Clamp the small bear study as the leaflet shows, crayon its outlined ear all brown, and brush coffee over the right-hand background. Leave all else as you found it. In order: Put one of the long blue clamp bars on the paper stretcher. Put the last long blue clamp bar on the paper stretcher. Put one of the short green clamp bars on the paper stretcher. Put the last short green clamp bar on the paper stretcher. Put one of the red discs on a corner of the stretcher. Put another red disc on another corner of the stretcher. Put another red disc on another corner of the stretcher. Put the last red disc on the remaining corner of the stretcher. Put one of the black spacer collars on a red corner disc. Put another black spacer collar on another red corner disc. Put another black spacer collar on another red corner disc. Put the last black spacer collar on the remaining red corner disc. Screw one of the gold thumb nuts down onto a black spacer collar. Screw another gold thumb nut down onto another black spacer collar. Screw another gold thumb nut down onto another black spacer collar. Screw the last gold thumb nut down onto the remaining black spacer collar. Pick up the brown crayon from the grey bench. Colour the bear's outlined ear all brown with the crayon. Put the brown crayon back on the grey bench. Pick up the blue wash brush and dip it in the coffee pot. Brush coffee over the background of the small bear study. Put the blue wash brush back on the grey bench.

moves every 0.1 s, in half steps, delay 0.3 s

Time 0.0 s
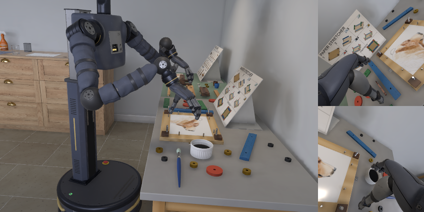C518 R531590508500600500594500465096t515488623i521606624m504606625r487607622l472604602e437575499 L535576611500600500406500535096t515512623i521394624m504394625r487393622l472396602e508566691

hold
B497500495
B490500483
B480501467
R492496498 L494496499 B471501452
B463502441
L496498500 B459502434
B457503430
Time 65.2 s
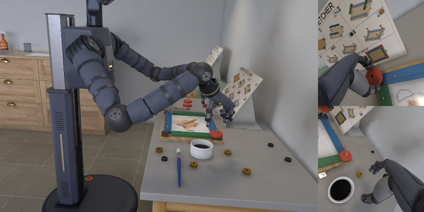C518 R559586477500600500589500545068t515505624i524589625m507588625r490540566l479539559e471576451 L575604588500600500402500480051t515486624i524421625m507420625r490457556l478458551e500575643

L500512500
hold
hold
Lt499486498i500508499
L499502502t500489499i500506500m500506499
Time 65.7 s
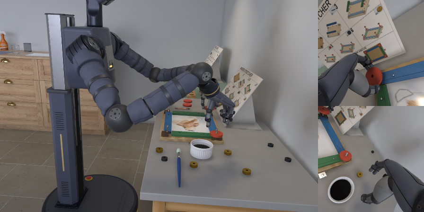C518 R559586477500600500589500545068t515505624i524589625m507588625r490540566l479539559e471576451 L575606587500600500402500481051t515486624i524421625m507420625r490457556l478458551e499576643

L499514502t500496500i500502500m500502500
L500524500502500501500t501501500i499499500m500499500
L498528499t501502500i499498500m500498500
L498526499t500503500i500496500m500497500
L500516500t500504500i500496500m500496500
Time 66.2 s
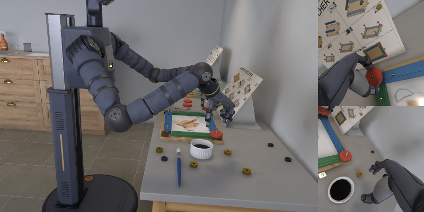C518 R559586477500600500589500545068t515505624i524589625m507588625r490540566l479539559e471576451 L575608588500600500402500481051t515487624i524421626m507420625r490457556l478458551e498577644

Lt500507500i500492500m500493500r500502504l500501502
L500500500i500494500r500501503l501502505
Lt500504500r500502507l500501504
L500498500r500500504
L500488500r500500502l500500502
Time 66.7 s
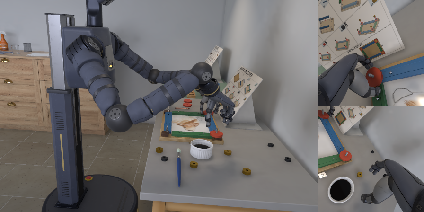C518 R559586477500600500589500545068t515505624i524589625m507588625r490540566l479539559e471576451 L575613588500600500402500481065t515493624i524413626m507413626r490458558l478459552e497578643

L499476506r500500502
L491470539500510500500
L482470578500522500500r500500502l501500502e472480586
L474478606500528500500r500500502e452474611
L472488618500532500500e439470615
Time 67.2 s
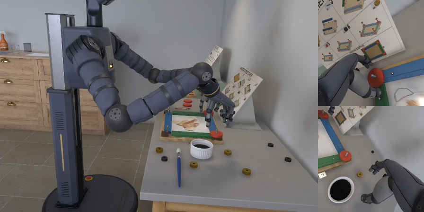C518 R559587477500600500589500545068t515505624i524589625m507588625r490540566l479539559e471576451 L574610589500600500402500482070t515496624i524411626m507411626r490459563l478460557e498578643

L471496620500534500500r500501501l500500501e428466609
L472500618499534502500r500501501l500501501e426460598
L473504619499534502500e426450589
L473506619500534500500
L473508619500532500500
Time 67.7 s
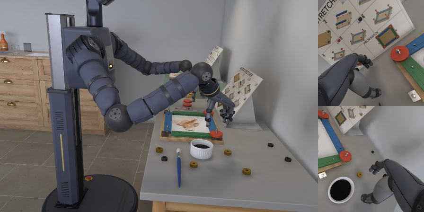C518 R559586478500600500589500545068t515505624i524589625m507588625r490540566l479539559e471576451 L567606618500600501401500510070t515496624i524411626m507411626r490459566l478460559e484571670

L472510618499532502500
L473514616499532502500
L475518613498532499500
L479524590500526500500
L485528563500518500500
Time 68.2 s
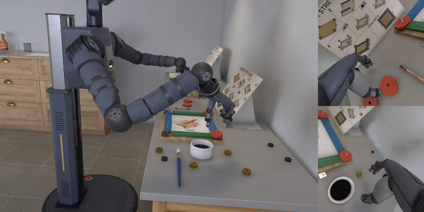C518 R559586477500600500589500545068t515505624i524589625m507588625r490540566l479539559e471576451 L560608647500600501407500537070t515496624i524411626m507411626r490460566l478461560e466557689

L492520533500510500500
hold
hold
hold
hold
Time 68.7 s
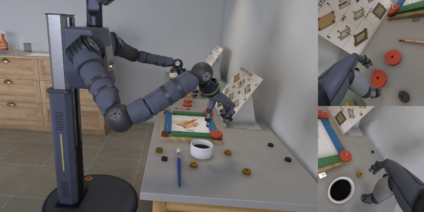C518 R559586478500600500589500545068t515505624i524589625m507588625r490540566l479539559e471576451 L555613668501600500417501555070t515496624i524411626m507411626r490460566l478461560e459553693

L500518500
L500534500
L500538500500502500500
L500532500
L498520499
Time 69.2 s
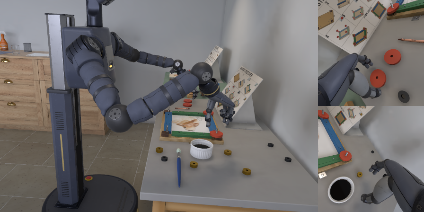C518 R559586477500600500589500545068t515505624i524589625m507588625r490540566l479539559e471576451 L555615668500600500417500555070t515496624i524411626m507411626r490460566l478461560e459554693

L498506499
hold
hold
Lt500496500i500503500m500504500
Lt500495500i500504500m500505500
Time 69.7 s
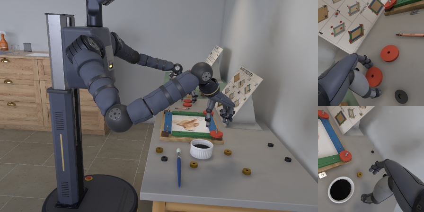C518 R559586477500600500589500545068t515505624i524589625m507588625r490540566l479539559e471576451 L555621668501600500417501556070t515496624i524411626m506411625r490460566l478461560e460557692

Lt500495500i500504500
Lt500495500i500504500m500505500
Lt500496500i500505500m500505500
Lt500496500m500505500
Lt500496500i500505500m500505500
Lt500496500i500505500m500505500
Lt500501500i500505500m500499500
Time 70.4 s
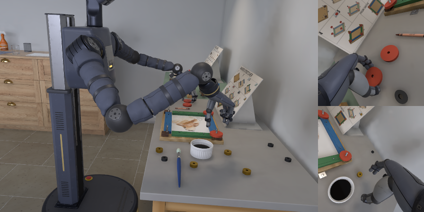C518 R559586477500600500589500545068t515505624i524589625m507588625r490540566l479539559e471576451 L555621668501600500417500556057t515489624i524417626m506417625r490460566l478461560e460557692

Lt500496500i500501500m500501500
Lt500490499i499503499m500504499r500499498l501499498
Lt501484498i499505499m500507498r500500497
L498498496i499506499r500500497l501499497
L488476474500502500500t501484498i500508499m500508498r500500497
L476454446500504500500m500508499r500500497l500500498
L461446416500508500500r500500497l500500498
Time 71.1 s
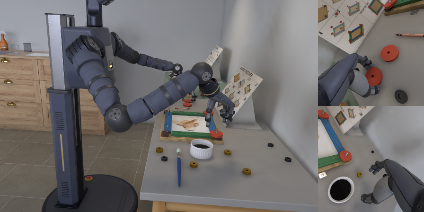C518 R559586477500600500589500545068t515505624i524589625m507588625r490540566l479539559e471576451 L555621668500600500417500556052t515487624i524421625m506420625r490459564l479460558e460557692

L449454395500510500500r500500497l500500498
L445462386500512500500
L444468383499512502500r500499497l500499498
L444472383499512502500
L444474383499512502500
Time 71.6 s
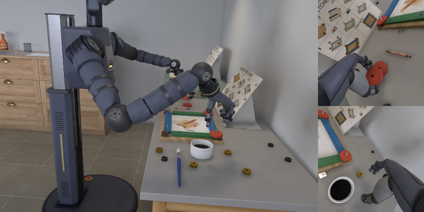C518 R559586477500600500589500545068t515505624i524589625m507588625r490540566l479539559e471576451 L547611651501600500420500560051t515487624i524421625m507421625r490460560l479460555e456551695

L444474383499512502500r500499498l500499498
L444478383500512500500
L444482383500512500500
L445490386499510502500i499508499r500498499e550554455
L456504406499508502500
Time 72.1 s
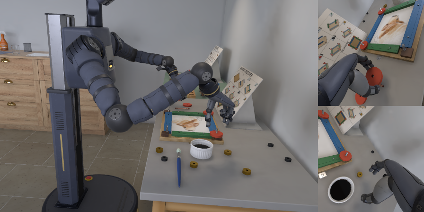C518 R559586477500600500589500545068t515505624i524589625m507588625r490540566l479539559e471576451 L532604619500600500427500569051t515487624i524421625m507421625r490459557l478459552e459555692

L469516435500508500500
L484514467
hold
hold
L500500500
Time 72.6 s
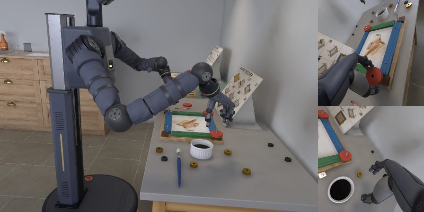C518 R559586477500600500589500545068t515505624i524589625m507588625r490540566l479539559e471576451 L520603592500600501434499575051t515487624i524421625m507421625r490457555l478458551e470568682

hold
L497502501
L498506503
L499512502498500499500
L500516500
L500512500
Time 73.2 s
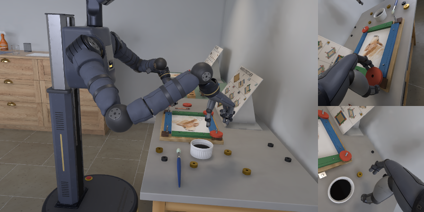C518 R559586477500600500589500545068t515505624i524589625m507588625r490540566l479539559e471576451 L519604591500600501434499575051t515487624i524421625m507421625r490457555l478458551e470569681

hold
hold
hold
L498514499t501492500i499504500m500504500
L498526499t499500500i500501500m500501500
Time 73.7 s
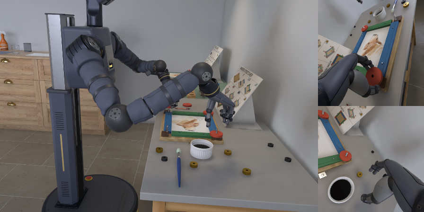C518 R559586477500600500589500545068t515505624i524589625m507588625r490540566l479539559e471576451 L519607591500600500434500575051t515487624i524421625m507421625r490457555l478458551e469570681

L499530502t500501500i500498500m500499500
L499526502t500502500i500497500m500497500
L500516500t500503500i500496500m500496500
Lt500507500i500492500m500492500r500501502l500501501
Lr500504504l501503503
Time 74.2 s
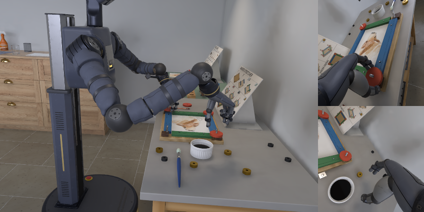C518 R559586477500600500589500545068t515505624i524589625m507588625r490540566l479539559e471576451 L519612591500600500434500575054t515489624i524420625m507420626r490457555l478458551e468571681

Lr500501505l500501504
L500498500r500501503l500501503
L500488500r500500506l500499504
L501476505l501501504
L518468532502504501500r500501504l501501504
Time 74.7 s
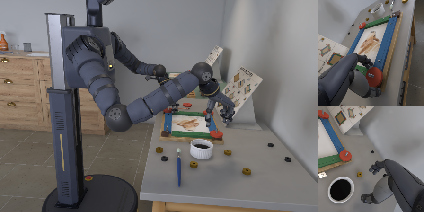C518 R559586477500600500589500545068t515505624i524589625m507588625r490540566l479539559e471576451 L519613591500600500434500575069t515495624i524411625m507411626r490459560l478460554e467572681

L539468560500508500500
L552478585500512500500
L558490595500512500500
L558498598500512500500r500500501
L561502597500514500500
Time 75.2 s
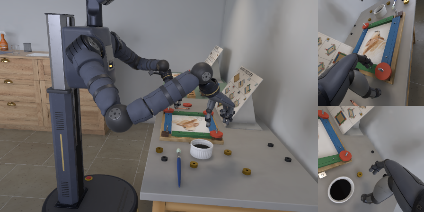C518 R559586477500600500589500545068t515505624i524589625m507588625r490540566l479539559e471576451 L524606600500600500437500578070t515496624i524411625m507411626r490460565l479461559e467565685

L561506597500514500500
L558512598500514500500
L557516597500514500500
L553520590500512500500
L544526571501510498500
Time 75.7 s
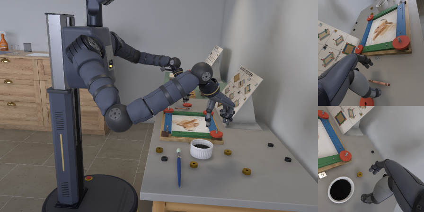C518 R559586477500600500589499545068t515505624i524589625m507588625r490540566l479539559e471576451 L540607626500600500447500585070t515496624i524411625m507411626r491460566l479461559e463556691

L530530548503508499500
L514520523
hold
hold
L500498500500500500500
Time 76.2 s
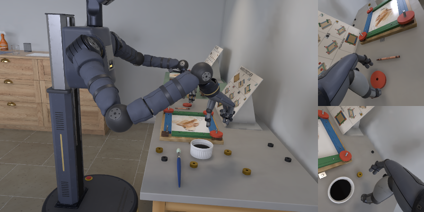C518 R559586478500600500589500545068t515505624i524589625m507588625r490540566l479539559e471576451 L552613646500600500455500590070t515496624i524411625m507411626r491460566l479461559e467559688

hold
L500500500
L498504499
L500518500
L500532500
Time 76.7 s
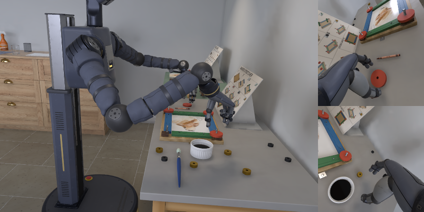C518 R559586477500600500589500545068t515505624i524589625m507588625r490540566l479539559e471576451 L552613646500600500456500590070t515496624i524411625m507411626r491460566l479461559e468559687

L500536500
L500532500
L500520500
hold
hold
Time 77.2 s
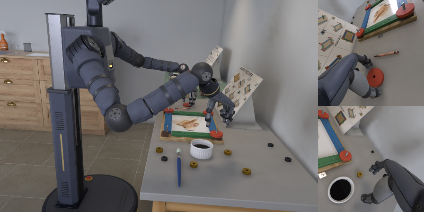C518 R559586477500600500589500545068t515505624i524589625m507588625r490540566l479539559e471576451 L552620646500600500456500590070t515496624i524411625m507411626r491460566l479461559e468562686

Lt500495500i500506500m500505500
hold
Lt500495500i500505500
Lt500495500i500505500m500505500
Li500505500m500505500
Lt500496500i500505500m500505500
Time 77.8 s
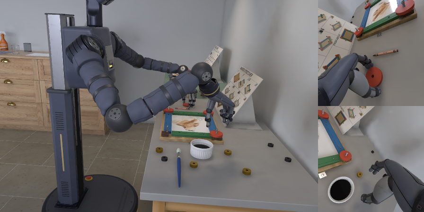C518 R559586477500600500589500545068t515505624i524589625m507588625r490540566l479539559e471576451 L552621646500600500456500590063t515493624i524416625m507414625r491460566l479461559e468563686

Lt500501500i499500500m500505500
Lm500505500
Lm500505500
Lt500495500i500502500m500501500r500500499
Lt500489499i500505499m500502499r500499498l500499498
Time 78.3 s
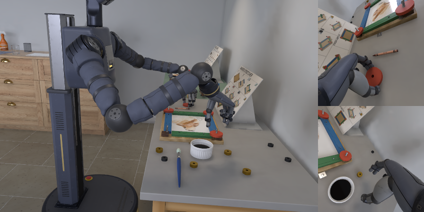C518 R559586477500600500589500545068t515505624i524589625m507588625r490540566l479539559e471576451 L552621646500600500456500590055t515490624i524420625m507420625r491460566l479461559e468563686

Lt501484499i500507500m500505499r500500497l501500497
L497492486m500506499r500500497l501500497
L489472461t501485498i499508499m500508498r500500497l501500497
L479460429i499509498r499500497
L471460404r499500497l500500498
L466468389t501485498i499508499m499507499r500500497l500500498
L465474383e519506488
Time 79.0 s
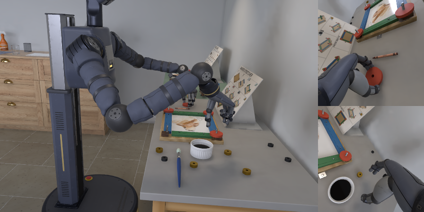C518 R559586478500600500589500545068t515505624i524589625m507588625r490540566l479539559e471576451 L551619642500600500456500590051t515487624i524421626m507421625r491460563l479461556e468562686

L465478383r500499497l500499498
L466478385
L465480383
L465480383
L463482382r500499499l500499499
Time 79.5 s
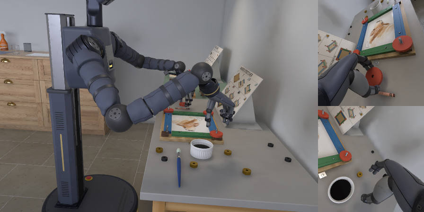C518 R559586477500600500589500545068t515505624i524589625m507588625r490540566l479539559e471576451 L543611616500600500456500590051t515487624i523421625m506422625r491460559l479461553e472563684

L465482383
L465484383
L465486383t500485499m501507499r499498499
L463486382
L463486382
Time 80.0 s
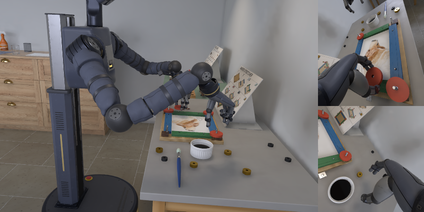C518 R559586477500600500589500545068t515505624i524589625m507588625r490540566l479539559e471576451 L533606581500600500456500590051t515487624i523421625m506422625r490459557l478459551e483572670

L465488383
L465490383
L465494383
L465496383
L467504399
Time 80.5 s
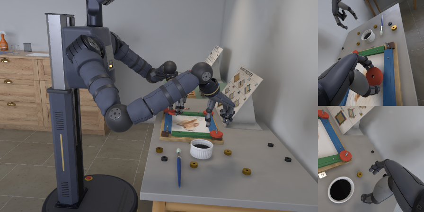C518 R559586477500600500589500545068t515505624i524589625m507588625r490540566l479539559e471576451 L524602549499600500456500590051t515488625i523422625m507422625r490457556l478459551e496579645

L475514425
L486516457
L496508484498500499500
L499502497
hold
